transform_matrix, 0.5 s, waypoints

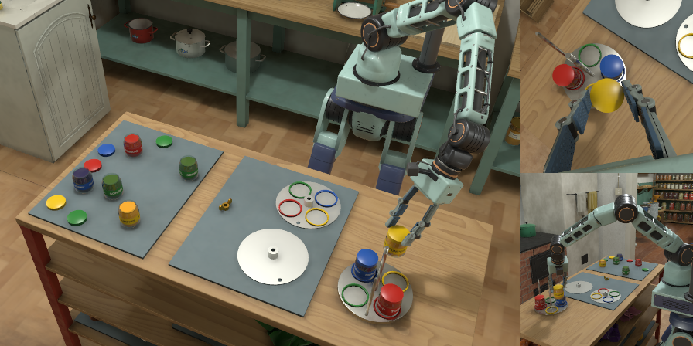R 597 228 971, 32 -28 -91, -64 -77 1, 53. Base. Camera 1589 257 1999, -68 -28 -68, -41 91 3
matrix: 0.698 -0.642 0.318 0.597 -0.578 -0.767 -0.279 0.228 0.423 0.011 -0.906 0.971; gripper: 0.053
base: 0.000 0.000 0.000

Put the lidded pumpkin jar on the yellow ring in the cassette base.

matrix: 0.697 -0.640 0.323 0.635 -0.581 -0.768 -0.269 0.254 0.421 0.000 -0.907 0.907; gripper: 0.040
